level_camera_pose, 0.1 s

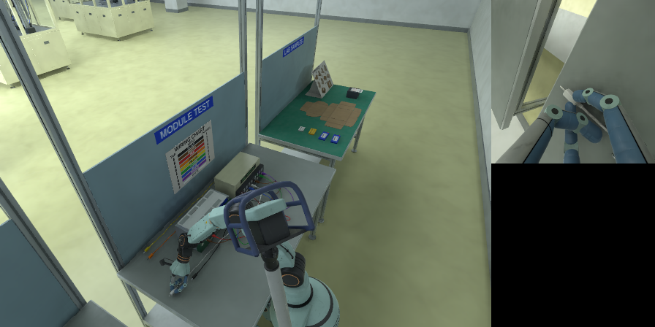R -361 1322 736, -31 80 -52, 42 60 68, 18, tips 0 28 100, 11 2 144, -11 1 145. Base. Camera 1350, -1 61 79, 100 1 0
R410831434469580448542560568018t500500500i500500500m500500500 B500500500

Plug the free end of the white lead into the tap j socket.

R416824431470580448542560568015i480498489m521499489
